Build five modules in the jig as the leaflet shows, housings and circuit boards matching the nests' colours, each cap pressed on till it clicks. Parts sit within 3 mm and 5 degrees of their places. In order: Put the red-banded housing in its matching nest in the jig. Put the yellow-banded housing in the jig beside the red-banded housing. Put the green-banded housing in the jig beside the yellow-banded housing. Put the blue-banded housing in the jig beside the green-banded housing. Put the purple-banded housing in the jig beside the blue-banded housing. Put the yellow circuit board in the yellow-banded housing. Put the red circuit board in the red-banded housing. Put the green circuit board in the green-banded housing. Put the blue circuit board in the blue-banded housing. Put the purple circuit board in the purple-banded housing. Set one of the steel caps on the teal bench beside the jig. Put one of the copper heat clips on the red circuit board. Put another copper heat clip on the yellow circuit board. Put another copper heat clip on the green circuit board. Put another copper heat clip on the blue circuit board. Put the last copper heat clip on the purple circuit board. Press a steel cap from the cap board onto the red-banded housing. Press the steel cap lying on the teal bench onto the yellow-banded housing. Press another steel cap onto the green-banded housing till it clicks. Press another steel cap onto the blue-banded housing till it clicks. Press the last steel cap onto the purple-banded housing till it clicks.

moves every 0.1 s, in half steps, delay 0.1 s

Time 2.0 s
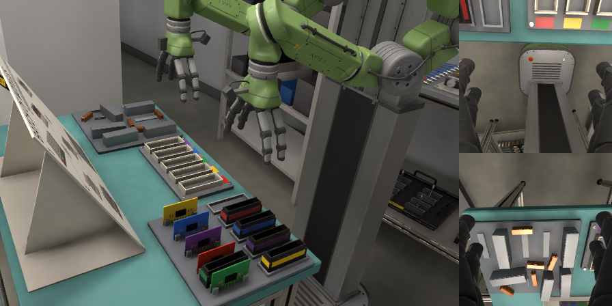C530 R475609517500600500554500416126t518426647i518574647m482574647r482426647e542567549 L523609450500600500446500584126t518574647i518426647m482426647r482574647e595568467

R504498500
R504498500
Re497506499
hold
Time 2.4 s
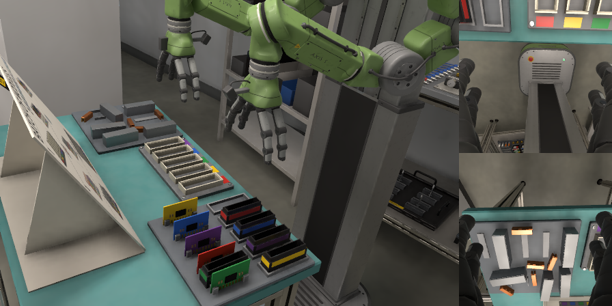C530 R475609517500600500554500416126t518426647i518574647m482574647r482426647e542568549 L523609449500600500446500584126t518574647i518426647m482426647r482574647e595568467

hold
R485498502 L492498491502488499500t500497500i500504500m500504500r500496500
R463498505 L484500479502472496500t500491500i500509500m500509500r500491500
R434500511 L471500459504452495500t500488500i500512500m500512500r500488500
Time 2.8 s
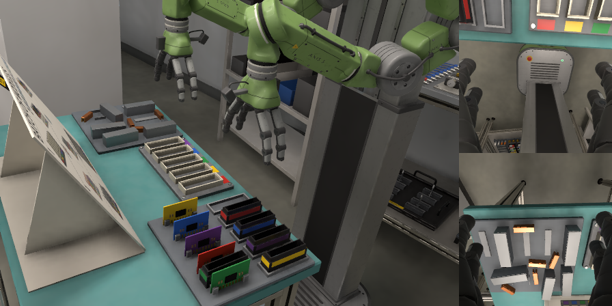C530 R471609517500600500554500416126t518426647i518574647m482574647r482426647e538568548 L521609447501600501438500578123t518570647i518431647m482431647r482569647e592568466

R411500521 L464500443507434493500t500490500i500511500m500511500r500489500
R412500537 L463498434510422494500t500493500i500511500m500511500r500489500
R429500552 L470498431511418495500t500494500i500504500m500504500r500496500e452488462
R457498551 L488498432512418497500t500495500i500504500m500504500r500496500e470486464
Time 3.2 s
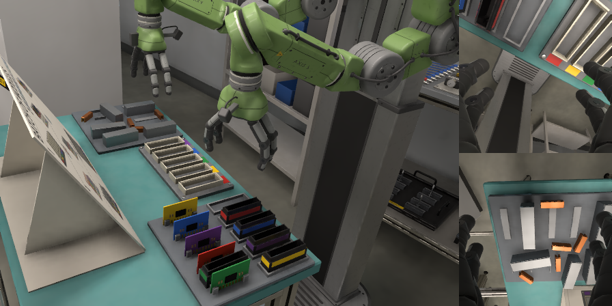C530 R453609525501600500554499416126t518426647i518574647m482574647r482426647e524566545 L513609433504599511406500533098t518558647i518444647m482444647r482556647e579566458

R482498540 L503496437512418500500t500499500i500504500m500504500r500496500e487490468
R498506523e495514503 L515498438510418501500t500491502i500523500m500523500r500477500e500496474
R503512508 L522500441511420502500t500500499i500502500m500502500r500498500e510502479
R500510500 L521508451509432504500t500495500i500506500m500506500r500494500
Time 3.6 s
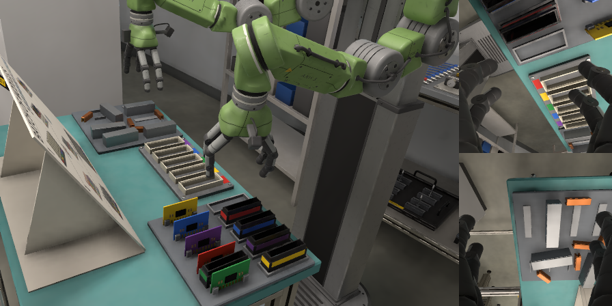C530 R450611530500600500554500416126t518426647i518574647m482574647r482426647e523568546 L515609420494598520404500471079t518551648i518457647m482457647r482543647e579565452

L515512464507448503500t500502498i500490499m500490499r500510499
R500500500 L510522482504470502500t500501499
L507528496501490502500t500502500
L504518502
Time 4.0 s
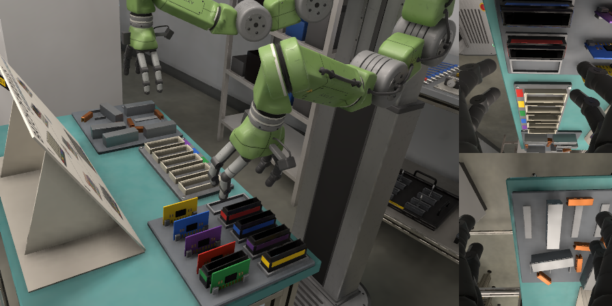C530 R450612530500600500554500416126t518426647i518574647m482574647r482426647e523568546 L517614415487597522415500448089t518553646i518448647m482448647r482552647e581570452

hold
hold
hold
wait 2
R503498501
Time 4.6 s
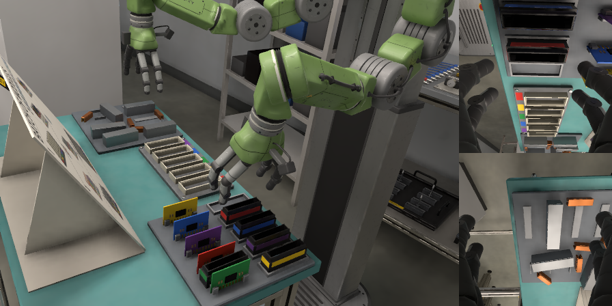C530 R450611530500600500554500416126t518426647i518574647m482574647r482426647e523568546 L517614415487597521415500448090t518553647i518447646m482447646r482553646e581571452

L503498501
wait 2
L497512507500498500500
L493524511
L495530508
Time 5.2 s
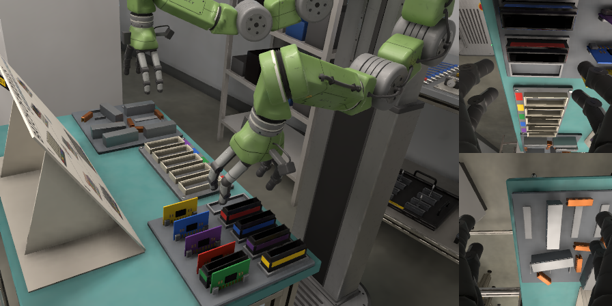C530 R450611530500600500554500416126t518426647i518574647m482574647r482426647e523568546 L516616416487597521415500447090t518553647i518447646m482447646r482553646e581572452

L499530503
L501526502
L503520501
L503516501
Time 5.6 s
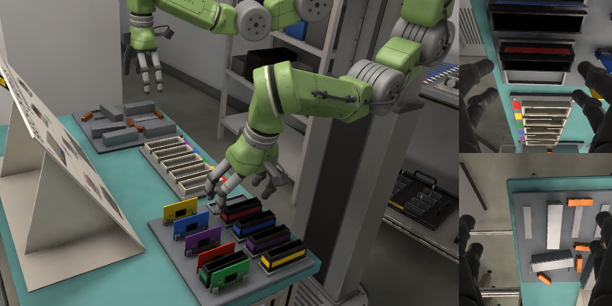C530 R450611530500600500554500416126t518426647i518574647m482574647r482426647e523568546 L516623417487597521415500447091t518553647i518447646m482447646r482553646e582575453

L503512501
L503508501
hold
hold
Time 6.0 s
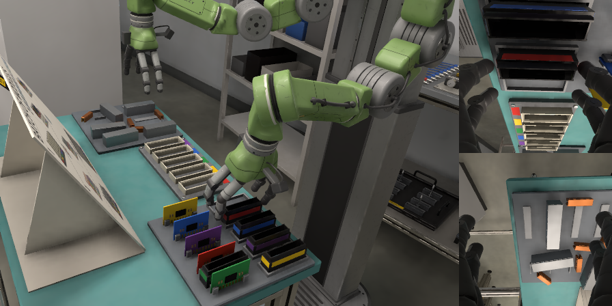C530 R450611530500600500554500416126t518426647i518574647m482574647r482426647e523568546 L516625417487597521415500447091t518553647i518447646m482447646r482553646e582576453

hold
Lt500493499i500506500m500506500r500494500
hold
Lt500495500i500506500m500506500r500494500
Lt500503500i500501500m500506500r500494500
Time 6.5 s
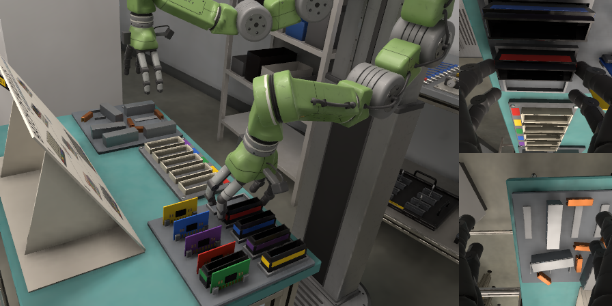C530 R450611530500600500554500416126t518426647i518574647m482574647r482426647e523568546 L516625417487597521415500447081t518548646i518451646m482452646r482548646e582576453

Lt500497500i500510500m500509500r500491500
Lt500482499i500530496m500528496r500472496
Lt500466494i500548487m500545487r500455487
Lt500463492i500550484m500541485r500459485
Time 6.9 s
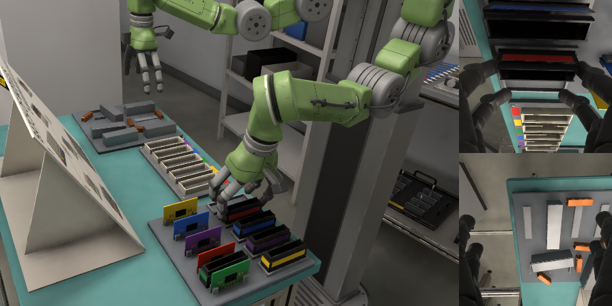C530 R450611530500600500554500416126t518426647i518574647m482574647r482426647e523568546 L516625417487597521415500447077t518548646i518455646m482480643r482520643e582576453

L501488502t500470496i500540491m500515496r500485496
L501472502t500479498i500531495m500488507r500512507
L498466504t500487499i500520498m500479508r500521508
L491470513t500491500i500515499m500477506r500523506
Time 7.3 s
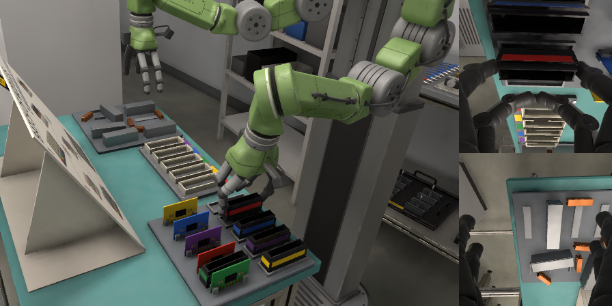C530 R450611530500600500554500416126t518426647i518574647m482574647r482426647e523568546 L516621417487597521415500447077t518548646i518455646m482484643r482516643e582574453

L476480529t500494500i500511499m500481503r500519503
L457490551t500495501i500508500m500486502r500513502
L441496568500498500500t500497500i500506500m500490501r500510501
L433498578t500497500i500504500m500493500r500507500
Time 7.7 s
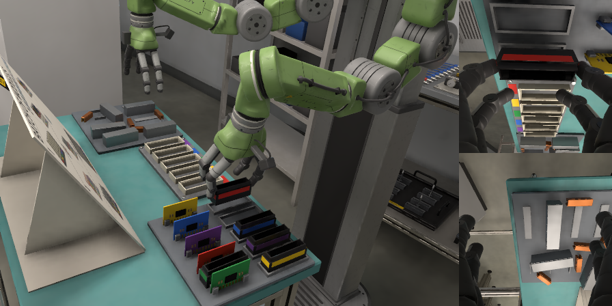C530 R450611530500600500554500416126t518426647i518574647m482574647r482426647e523568546 L506618427487597521415500447079t518549647i518454646m482464647r482536647e578574454

L439498572i500505500m500497500r500504500
L453498556t500492501i500510500m500504500r500497500
L471502537t500487500i500518499m500512499r500488499
L489506516501498502500t500481498i500527496m500520496r500480496
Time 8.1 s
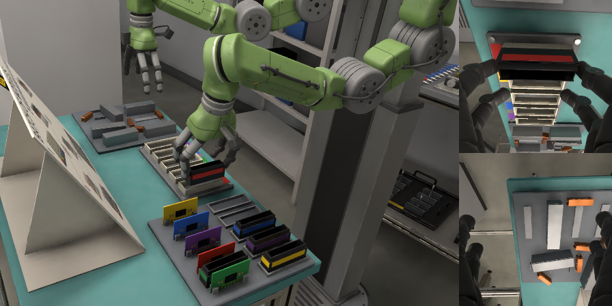C530 R450611530500600500554500416126t518426647i518574647m482574647r482426647e523568546 L495618440488597521416501446078t518548647i518454646m482465646r482535646e572575456

L499504503t500484499i500525497m500514497r500486497
L502502499t500489500i500518499m500501500r500499500
R503498501 Lt500493500i500513499m500490502r500510502
Lt500495500i500510500m500486503r500513503
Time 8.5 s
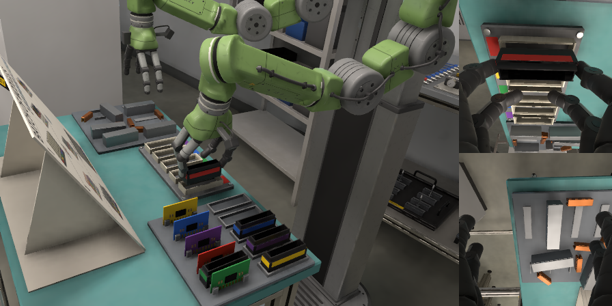C530 R450611530500600500554500416126t518426647i518574647m482574647r482426647e523568546 L495619440487597521416500446078t518548647i518454646m482472645r482529645e572576456

Lt500496500i500507500m500488502r500512502
L503500501t500498500i500504500m500490501r500510501
L503506501498500501500i500503500m500493500r500507500
L503512501t500496500i500506500m500498500r500502500
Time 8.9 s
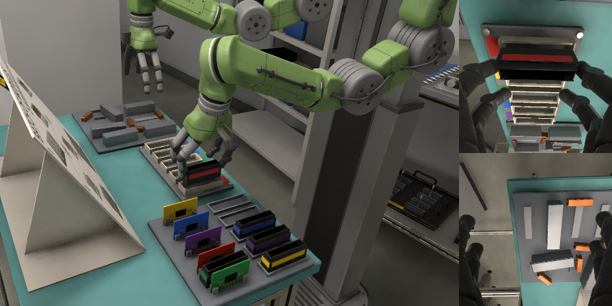C530 R450611530500600500554500416126t518426647i518574647m482574647r482426647e523568546 L495621440487597520416500446080t518549647i518453647m482460647r482540647e573576457

L503516501t500490500i500514499m500508499r500492499
L501518502t500483499i500525497m500519497r500481497
L502516499t500475497i500535493m500528493r500472493
L502510499t500481498i500528496m500514497r500486497
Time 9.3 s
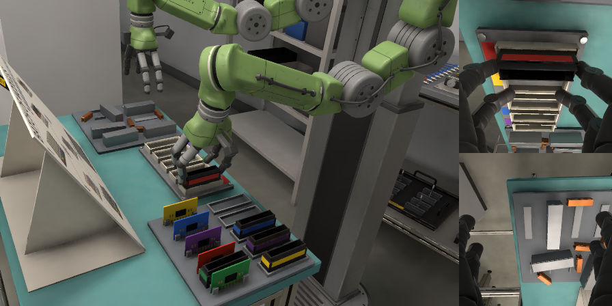C530 R450611530500600500554500416126t518426647i518574647m482574647r482426647e523568546 L495624440487597520416500446077t518548647i518455646m482477644r482523644e573578457

L503504501t500487499i500520498m500497501r500503501
Lt500491500i500515499m500485504r500515504
Lt500494500i500511499m500483503r500517503
Lt500496500i500508500m500487502r500513502
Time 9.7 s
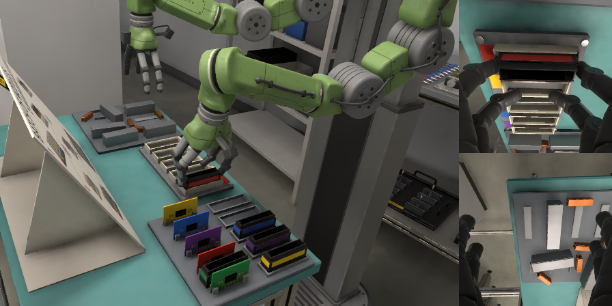C530 R450611530500600500554500416126t518426647i518574647m482574647r482426647e523568546 L495625440487597520416500446078t518548646i518454646m482471646r482529646e573578457

Lt500498500i500504500m500498500r500502500
Lt500499500i500501500m500509499r500491499
Lt500501500i500499500m500509499r500491499
Li500499500m500505499r500495499
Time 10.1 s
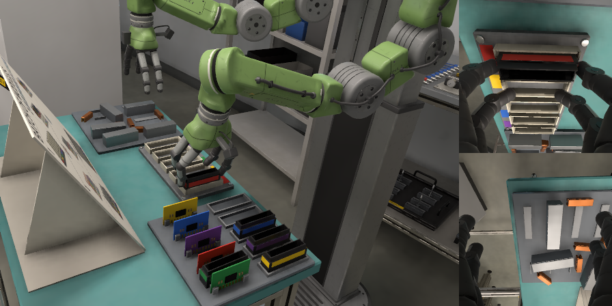C530 R450611530500600500554500416126t518426647i518574647m482574647r482426647e523568546 L495625440487597520416500446081t518550646i518453646m482472646r482528645e573578457

Lt500502500i500498500m500500499r500500499
Lt500502500i500498500m500498500r500502500
Lt500507500i500492500m500486501r500514501
Lt500508500i500491500m500477501r500523501
Lt500505500i500494500m500478501r500522501
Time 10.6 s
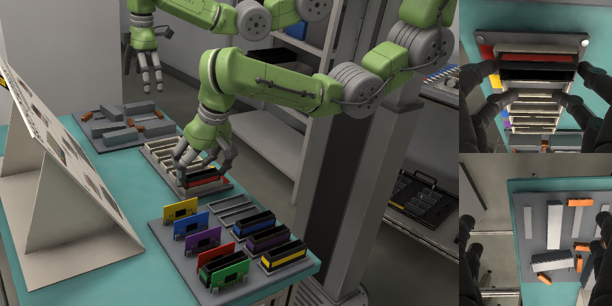C530 R450611530500600500554500416126t518426647i518574647m482574647r482426647e523568546 L495625440487597520416500446091t518555646i518448647m482466646r482534646e573578457

Lt500499500i500499500m500485500r500515500
Lt500497500i500502500m500493500r500507500
Lt500496500i500503500
L503488501t500497500
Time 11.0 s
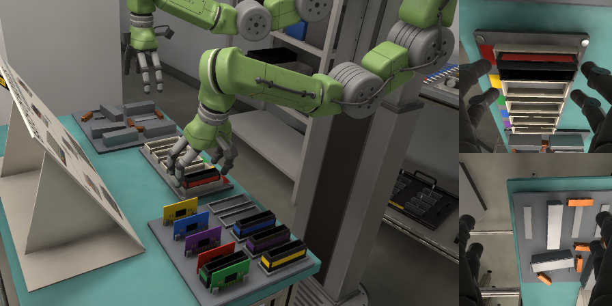C530 R450611530500600500554500416126t518426647i518574647m482574647r482426647e523568546 L495625440487597520416500446095t518556646i518445647m482447646r482553646e573578457

L503468501
L507458493
L516464480
L533478458504502502500
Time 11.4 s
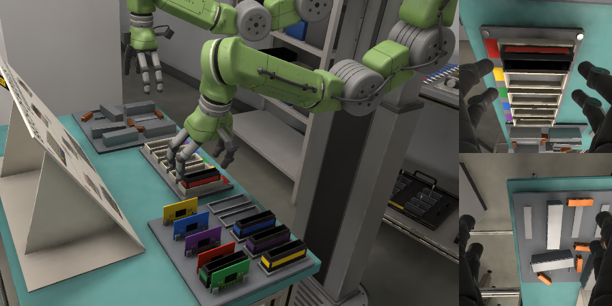C530 R450611530500600500554500416126t518426647i518574647m482574647r482426647e523568546 L496618439486597520416499446091t518553646i518447647m482447646r482553646e573575456

L553490431508502505500
L568496409510500505500
L574500401510502505500
L577502397510502505500
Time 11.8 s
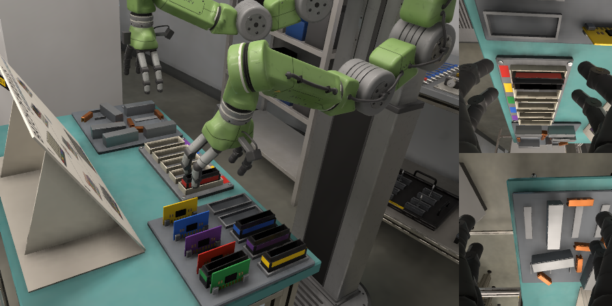C530 R450611530500600500554500416126t518426647i518574647m482574647r482426647e523568546 L507616423483595526416499446091t518553646i518447647m482447646r482553646e579574451

L577502397510500505500
L577500397509500504500
L578500399508502505500
L570498408508502505500
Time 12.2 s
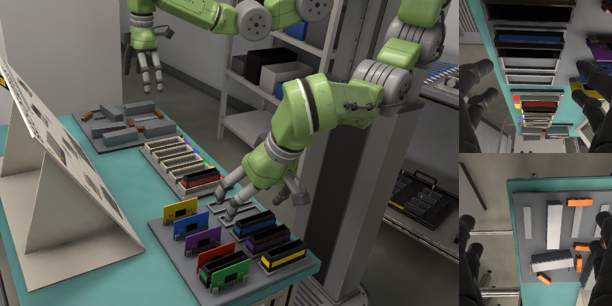C530 R450611530500600500554500416126t518426647i518574647m482574647r482426647e523568546 L526616397478591535415500447091t518553646i518447647m482447646r482553646e581569440

L557498429507502503500
L537504453504500502500
L518514479
L507514496
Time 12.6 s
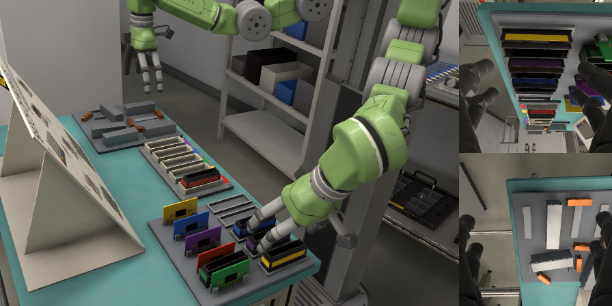C530 R450611530500600500554500416126t518426647i518574647m482574647r482426647e523568546 L534617386476589539415500448091t518553646i518447647m482447646r482553646e582566432

hold
L501500502
hold
hold
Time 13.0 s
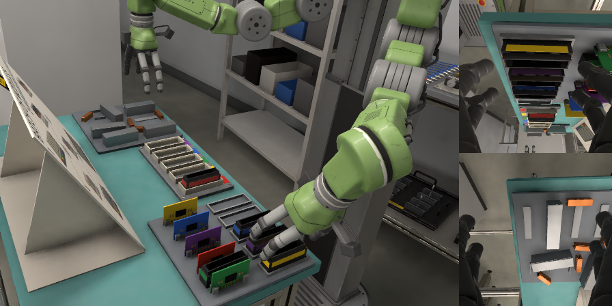C530 R450611530500600500554500416126t518426647i518574647m482574647r482426647e523568546 L535619386476589539415500448091t518553646i518447647m482447646r482553646e582567432

L501514502
L499526503e497506499
L499524503
L501516502
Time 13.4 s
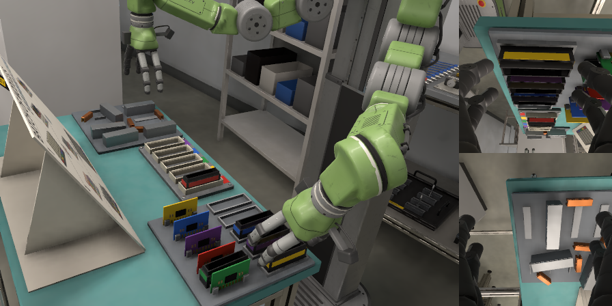C530 R450611530500600500554500416126t518426647i518574647m482574647r482426647e523568546 L534623386476589539415500448091t518553646i518447647m482447646r482553646e582568432

L501508502
hold
hold
Lt500498500i500503500m500503500r500497500
Lt500492500i500509500m500505500r500494500
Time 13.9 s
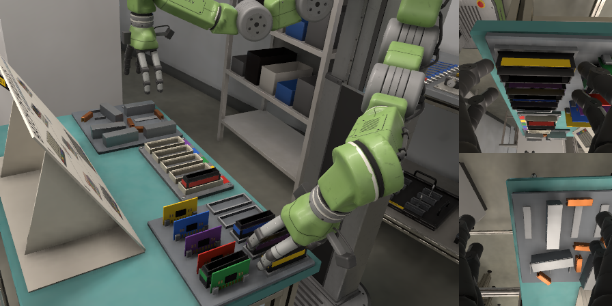C530 R450611530500600500554500416126t518426647i518574647m482574647r482426647e523568546 L534624386476589539415500448088t518552646i518448647m482448646r482552646e582568432

Lt500490500i500505500m500505500
Li500505500m500506500r500495500
Lt500504500i500501500m500505500r500495500
Lt500504500i500502500m500502500r500498500
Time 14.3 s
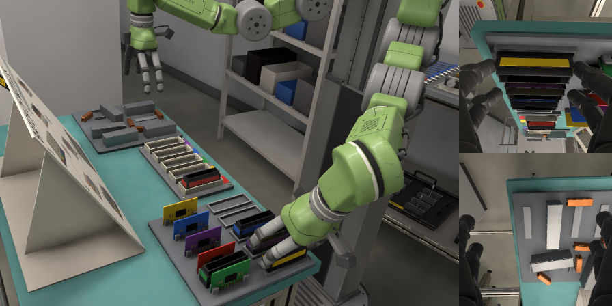C530 R450611530500600500554500416126t518426647i518574647m482574647r482426647e523568546 L534624386476589539415500447081t518548646i518451646m482454646r482546646e582568432

Lt500489500i500522499m500519499r500480499
Lt500470496i500542491m500540491r500460491
L503496501t500461491i500553482m500549482r500451482
L503478501t500467494i500546487m500528490r500472490
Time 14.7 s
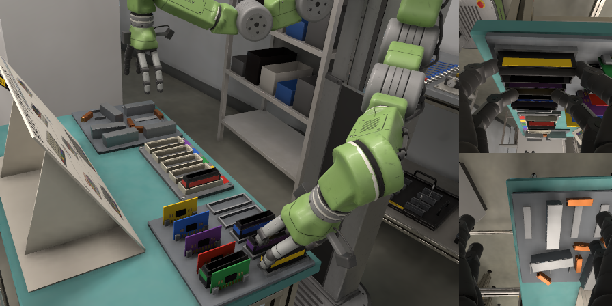C530 R450611530500600500554500416126t518426647i518574647m482574647r482426647e523568546 L535624386476589539415500448076t518547647i518455646m482490639r482510639e582568432

L500460504t500475496i500536492m500498502r500502502
L492450514t500483499i500526497m500483508r500517508
L482448528t500489500i500517499m500477508r500523508
L464466551t500492500i500513499m500479505r500521505
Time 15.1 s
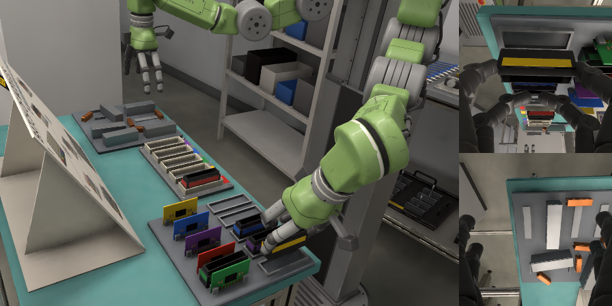C530 R450611530500600500554500416126t518426647i518574647m482574647r482426647e523568546 L533614389476589538415500447077t518548647i518454647m482480644r482520644e582564434

L448488575t500494500i500510499m500484502r500516502
L438498592t500496500i500507500m500489501r500511501
L432500598t500497500i500506500m500492501r500508501
L430500599t500498500i500505500m500494500r500506500
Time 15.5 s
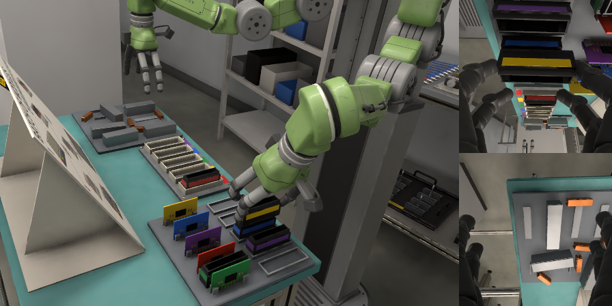C530 R450611530500600500554500416126t518426647i518574647m482574647r482426647e523568546 L519613407477590538415500448079t518548646i518453647m482463647r482536647e581569444

L430500599t500496500i500507500m500498500r500502500
L431498601501498502500t500492500i500512499m500505499r500495499
L431498601t500486499i500520498m500513498r500487498
L430498599t500481498i500526496m500519496r500481496
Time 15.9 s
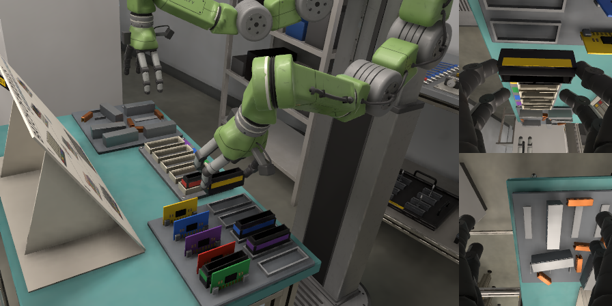C530 R450611530500600500554500416126t518426647i518574647m482574647r482426647e523568546 L503613429477590538415500447078t518548646i518454646m482466646r482533646e578575451

L434500594t500485499i500521498m500510498r500490498
L445506578t500490500i500516499m500498501r500502501
L460512556t500493501i500512500m500489503r500511503
L479520530t500495500i500509500m500488502r500512502
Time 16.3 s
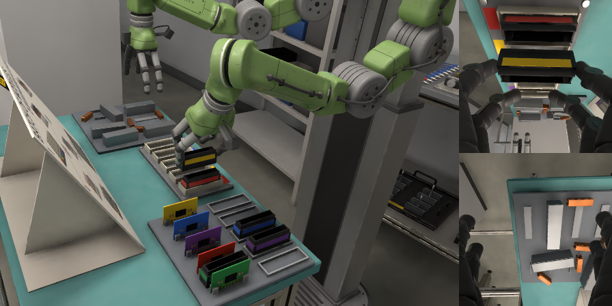C530 R450611530500600500554500416126t518426647i518574647m482574647r482426647e523568546 L490615447477590538415500447078t518548647i518454647m482469646r482530646e573577455

L493526511t500496500i500506500m500490501r500510501
L501518502t500497500i500505500m500492500r500508500
Lt500498500i500504500m500494500r500506500
Lt500494500i500508500m500501500r500499500
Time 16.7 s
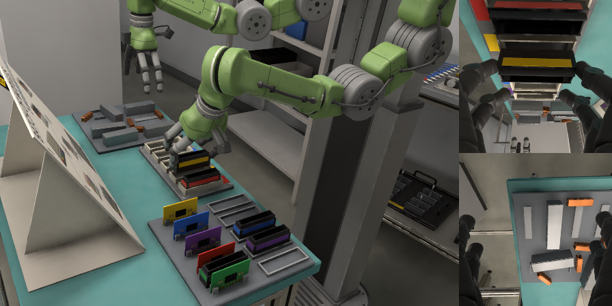C530 R450611530500600500554500416126t518426647i518574647m482574647r482426647e523568546 L490618448476589538415500447079t518549646i518453647m482461646r482539646e573579456

Lt500489500i500515499m500509499r500491499
Lt500482499i500525497m500519497r500481497
L502504499503498501500t500480498i500529496m500520496r500480496
L503510498506498501500t500486499i500522498m500507499r500493499
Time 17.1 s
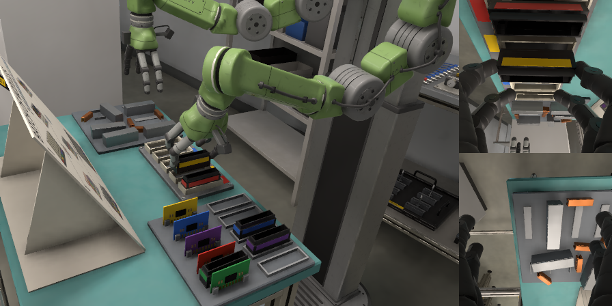C530 R450611530500600500554500416126t518426647i518574647m482574647r482426647e523568546 L490619448476589539416500446077t518547647i518454647m482476644r482523644e574579456

L503514498t500490500i500516499m500494502r500506502
L503516501t500493500i500512500m500487503r500513503
L503516501t500495500i500509500m500487502r500513502
L503514501t500497500i500507500m500489501r500511501
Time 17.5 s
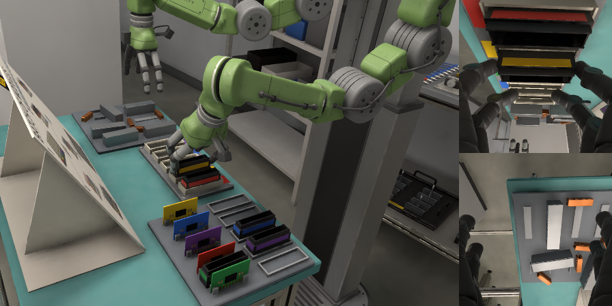C530 R450611530500600500554500416126t518426647i518574647m482574647r482426647e523568546 L490623448475588540416501446079t518548647i518453647m482466646r482533646e574580456

L503508501t500498500i500506500m500492500r500508500
Lt500498500i500504500m500494500r500506500
Lt500494500i500509500m500501500r500499500
Lt500489500i500516499m500510499r500490499
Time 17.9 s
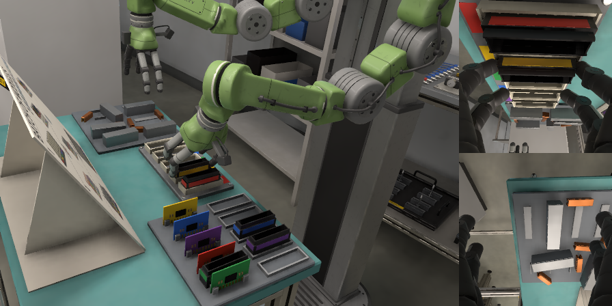C530 R450611530500600500554500416126t518426647i518574647m482574647r482426647e523568546 L490624448475588540416501446079t518549646i518454647m482462646r482538646e574581456

Lm500511499r500489499
Lt500497500i500505500m500501500r500499500
Lt500501500i500499500m500492501r500508501
Lt500502500i500498500m500490501r500510501
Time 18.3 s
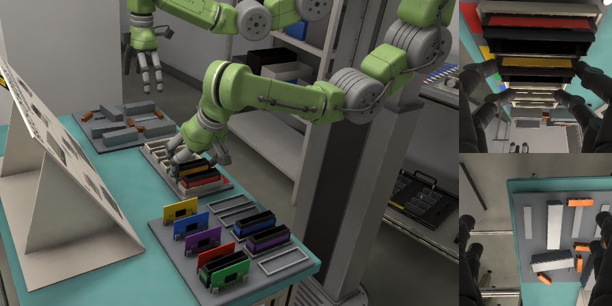C530 R450611530500600500554500416126t518426647i518574647m482574647r482426647e523568546 L490624448475588540416501446080t518549647i518453647m482466646r482534646e574581456

Lt500503500i500498500m500492500r500508500
Lt500503500i500497500m500494500r500506500
Lt500505500i500494500m500491500r500509500
Lm500488500r500512500
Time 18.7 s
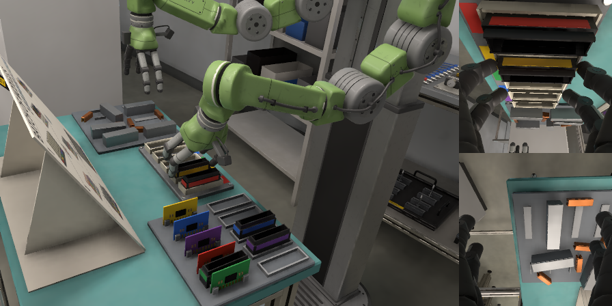C530 R450611530500600500554500416126t518426647i518574647m482574647r482426647e523568546 L490624448475588540416501446088t518553647i518449647m482456647r482544647e574581456

Lt500501500i500497500
Lt500499500
hold
Lt500499500
L501494502
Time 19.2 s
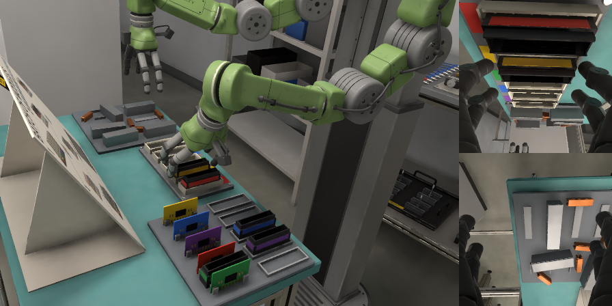C530 R450611530500600500554500416126t518426647i518574647m482574647r482426647e523568546 L490624448475588540416501446091t518554647i518447647m482447646r482553646e574581456

L501476502
L502460496
L507462481
L511472462496500498500
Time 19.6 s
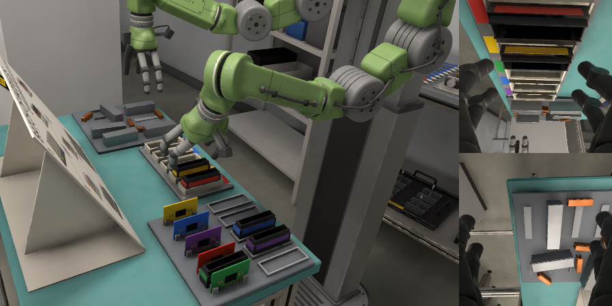C530 R450611530500600500554500416126t518426647i518574647m482574647r482426647e523568546 L490617446475588540416501446091t518554647i518447647m482447646r482553646e573579455

L519484429492500495500
L526494398491500494500
L529498382491500494500
L532498375489500493500
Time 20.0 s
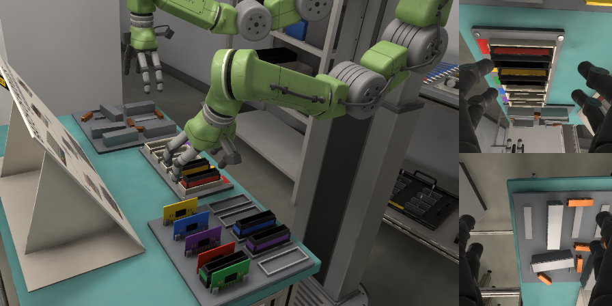C530 R450611530500600500554500416126t518426647i518574647m482574647r482426647e523568546 L495615426478591535416501446091t518554647i518447647m482447646r482553646e571574447

L534498374487500494500
L532498375487498494500
L532498375487498491500
L533498380487500491500
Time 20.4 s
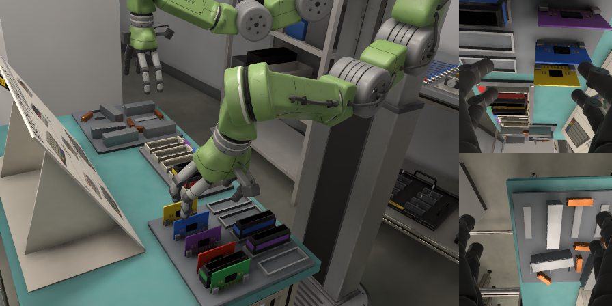C530 R450611530500600500554500416126t518426647i518574647m482574647r482426647e523568546 L502615398483595527416501445091t518554647i518447647m482447646r482553646e567567435

L527500397487500494500
L521506421491500496500
L512516455493500497500
L505522482
